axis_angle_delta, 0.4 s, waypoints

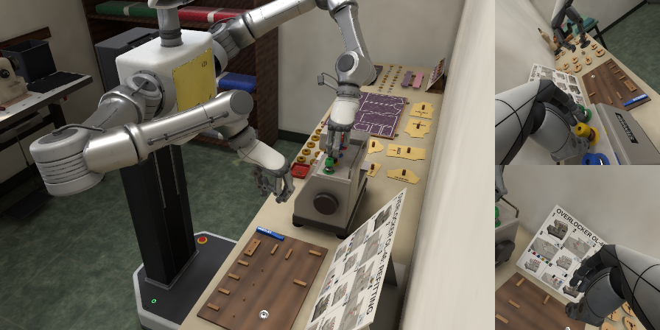R 495 -277 292, 0 0 -100, 100 1 0, 26, tips 15 30 134, 26 72 136, 6 71 135, -11 43 71. L 568 6 272, 0 0 -100, -12 99 0, 27, tips 15 -30 134, 25 -73 136, 7 -73 135, -11 -44 67. Base. Camera 804 -996 894, -38 74 -55, 90 44 -4

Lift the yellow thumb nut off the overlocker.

right position: 0.1 0.0 -0.1; rotation: -0.13 -0.99 0.05 0.8; thumb: 0.0 0.0 0.0; index: 0.0 0.0 0.0; middle: 0.0 0.0 0.0; ring: 0.0 0.0 -0.1
left position: 0.0 0.0 0.7; rotation: 0.00 0.00 -1.00 39.8; thumb: 0.0 0.0 0.0; index: 0.0 0.1 0.0; middle: 0.0 0.1 0.0; ring: 0.0 0.0 0.5
base: 0.0 0.0 0.0
